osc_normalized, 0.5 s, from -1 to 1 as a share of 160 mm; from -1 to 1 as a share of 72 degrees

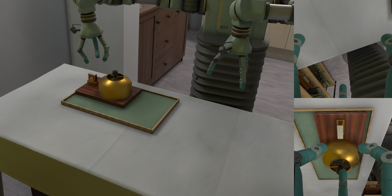R 457 -513 910, 3 18 -98, -78 62 9, 65, tips 0 -42 147, 35 20 147, -34 20 147. L 451 34 931, 0 0 -100, 0 -100 0, 142, tips 0 82 147, 71 -41 147, -71 -41 147. Base. Camera 1531 49 1408, -83 -26 -49, -32 95 4

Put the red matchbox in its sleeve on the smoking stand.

[-0.250, 0.271, 0.224, 0.000, 0.000, 0.000, -0.25, 0.000, -0.020, 0.000, 0.017, 0.010, 0.000, -0.017, 0.010, 0.000, -0.002, 0.001, 0.001, 0.000, 0.000, 0.000, -1.00, 0.000, 0.000, 0.000, 0.000, 0.000, 0.000, 0.000, 0.000, 0.000, 0.000, 0.000, 0.000]
